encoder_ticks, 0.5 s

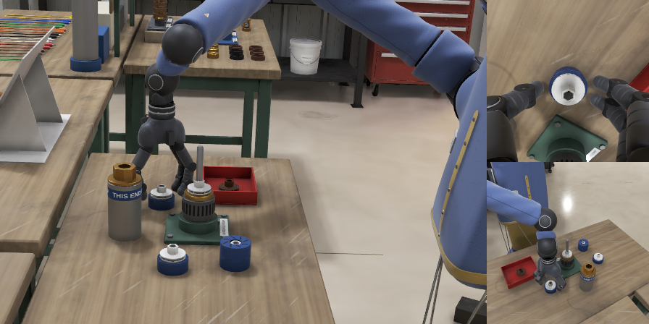R joints 122 13 -125 92 -62 29 -50, 815 -6 42, 0 0 -100, -79 -61 0, 72, tips 0 -48 177, 15 46 178, -15 46 178. Torso joints 451. Camera 491 1727 750, 7 -94 -34, -99 -9 5
3431,2194,627,3098,1343,2383,1473,72,0,-48,177,15,46,178,-15,46,178,451

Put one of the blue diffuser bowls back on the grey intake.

3418,2195,625,3100,1350,2366,1477,55,0,-39,177,15,37,178,-15,37,178,451
